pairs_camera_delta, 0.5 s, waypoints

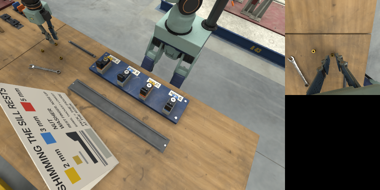R -495 -313 847, -7 46 88, 31 -83 46, 24. Base. Camera 689, 8 -46 -88

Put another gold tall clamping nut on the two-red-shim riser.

position x=-3 y=+14 z=+26 rotation rx=-0.6 ry=+2.1 rz=+5.0
